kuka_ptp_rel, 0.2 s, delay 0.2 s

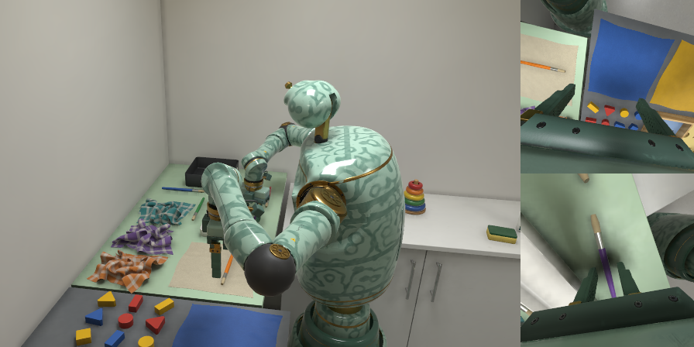R joints 79 65 -86 141 -144 105 148, 341 -240 25, 0 0 -100, -97 25 -1, 36. L joints 130 79 -96 142 -112 121 -156, 329 296 203, 0 0 -100, -1 100 0, 110. Torso joints 226. Base. Camera 110 1235 857, 13 -91 -40, -99 -15 3

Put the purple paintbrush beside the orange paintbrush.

R: PTP_REL {A1 -0.11, A2 0.15, A3 -0.02, A4 -0.08, A5 -0.02, A6 -0.20, A7 -0.10}
